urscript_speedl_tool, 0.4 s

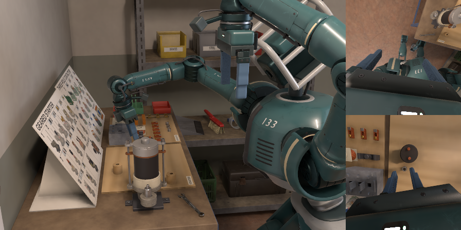R -156 544 1405, 24 97 11, 42 0 -91, 34. L 127 208 825, 0 100 0, -14 0 99, 110. Base. Camera 625, 0 32 95, 100 1 0

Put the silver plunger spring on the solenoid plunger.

speedl(in_tool([-0.012, 0.000, 0.045, 0.00, 0.00, 0.01]), a=5) # right
rq_move(177) # right
speedl(in_tool([0.000, 0.000, 0.000, 0.00, 0.00, 0.00]), a=5) # left
rq_move(0) # left
set_base([0.000, 0.000, 0.000])
